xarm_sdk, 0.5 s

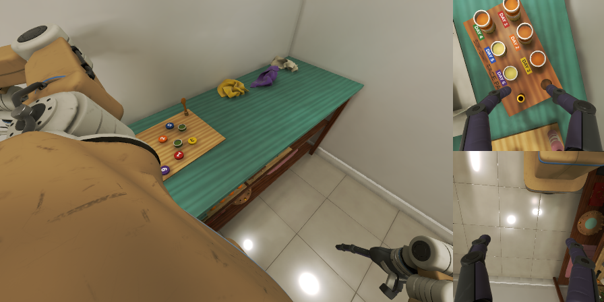R 407 -199 -24, 0 0 -100, 0 100 0, 126, tips 0 -74 146, 0 74 147. L -180 740 130, -29 7 -95, 23 97 0, 60, tips 0 38 146, 0 -38 146. Base. Head 48 51. Camera 68 60 596, 42 47 -78, 74 -67 0
right.set_servo_cartesian([407.4, -199.4, -23.5, -179.9, -0.1, -180.0])
right.set_gripper_position(850)
right.move_thumb(0.0, -74.4, 146.1)
right.move_index(0.0, 73.6, 146.7)
left.set_servo_cartesian([-179.5, 739.8, 129.6, 179.9, -17.4, 166.7])
left.set_gripper_position(402)
left.move_thumb(0.0, 38.4, 145.5)
left.move_index(0.0, -37.8, 146.4)
base.move(0.0, 0.0, 0.0)
head.move(48.0, 51.0)

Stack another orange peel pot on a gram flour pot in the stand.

right.set_servo_cartesian([407.1, -199.2, -23.4, -179.9, -0.1, -180.0])
left.set_servo_cartesian([-52.7, 761.2, 132.3, 180.2, -15.7, 161.2])
left.set_gripper_position(407)
left.move_thumb(0.0, 38.6, 145.5)
left.move_index(0.0, -38.1, 146.5)
base.move(0.0, 0.1, 0.0)
head.move(47.9, 51.0)
